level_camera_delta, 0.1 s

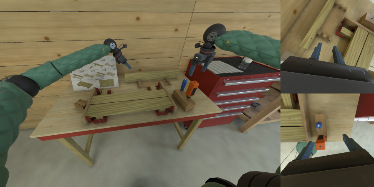R 368 276 555, 5 99 10, 92 -8 38, 98. L -96 326 750, 52 82 24, 43 -1 -90, 37. Base. Head -9 39. Camera 552, 0 64 77, 100 0 0

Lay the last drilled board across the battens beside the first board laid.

R513489531506487495508 L540514532501507499500 B500500500
